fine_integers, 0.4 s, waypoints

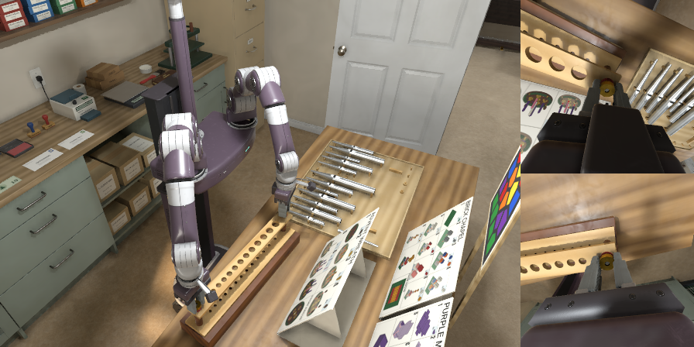R 333 -556 163, 0 0 -100, -11 -99 0, 25. L 395 -96 162, -1 0 -100, -11 99 0, 27. Base. Camera 784 -1009 1147, -36 68 -63, 88 47 0
33276,-55577,16271,31361,-1743,-68,2526,39539,-9596,16162,1773,-31305,-45,2703,0,0,0

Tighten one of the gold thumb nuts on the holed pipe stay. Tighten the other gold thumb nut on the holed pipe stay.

33326,-55624,16339,29385,-11149,-89,1390,39579,-9624,16199,-7814,-30404,-32,1425,-19,-16,8
